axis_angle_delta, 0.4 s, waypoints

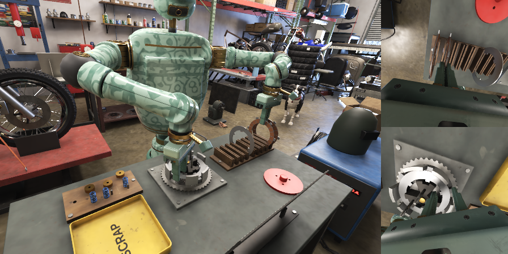R 519 -119 923, -3 4 -100, 67 -74 -5, 36. L 401 307 993, 0 0 -100, 21 -98 0, 4. Base. Camera 951 -299 1304, -81 39 -43, 40 91 6

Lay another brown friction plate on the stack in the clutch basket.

right position: 0.1 0.1 8.1; rotation: 0.98 0.22 -0.02 1.6
left position: 0.3 -1.0 13.3; rotation: -0.92 -0.38 -0.01 1.7; gripper: 0.0
base: 0.0 0.0 0.0
